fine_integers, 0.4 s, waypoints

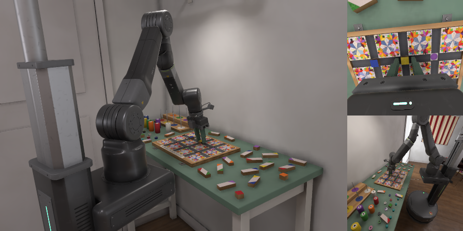R 569 57 34, 16 -5 -99, -29 -96 0, 34. Base. Camera -456 -707 478, 72 66 -24, 66 -75 -6
56894,5708,3400,30709,-4511,2566,3371,0,0,0

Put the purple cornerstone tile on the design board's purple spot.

58518,1452,5185,30791,-4133,2445,3371,19,7,-3
